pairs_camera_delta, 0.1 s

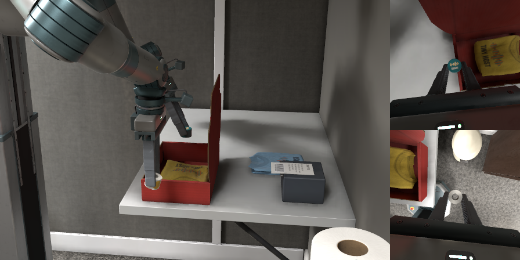R -102 114 1208, 0 95 33, -14 32 -94, 35. L -35 -2 1598, 42 87 24, -14 33 -94, 36. Base. Camera 634, 0 -94 -33

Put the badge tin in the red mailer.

R: position x=+0 y=+0 z=+0 grip=-3 | L: position x=-7 y=+12 z=-28 rotation rx=-0.1 ry=+0.0 rz=+0.1 grip=-4 | base forward=+0 left=+0 turn_left=+0.0
